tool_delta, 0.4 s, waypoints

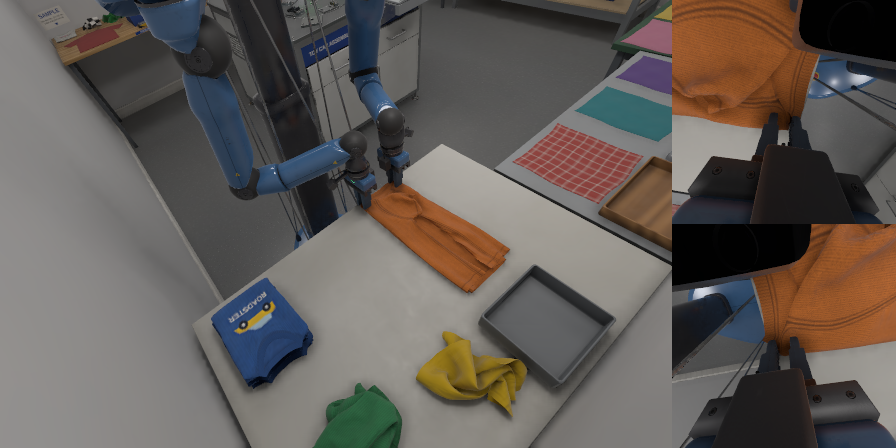R -36 780 691, 3 100 -4, 62 -5 -78, 18. L 70 780 772, 3 100 -4, -62 5 78, 19. Base. Camera 796, -13 78 61, 99 16 0

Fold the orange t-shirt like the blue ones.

R500505502500501501491 L500495502500500500490 B500500500
